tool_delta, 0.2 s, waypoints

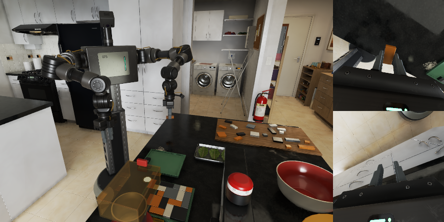R -304 479 837, 1 100 0, 50 0 87, 30. L 21 477 1133, 1 100 -1, 4 -1 -100, 25. Base. Camera 1496, 0 36 93, 100 0 0

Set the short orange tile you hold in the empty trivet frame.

R490502504500501500500 L510504507500499500496 B484500482
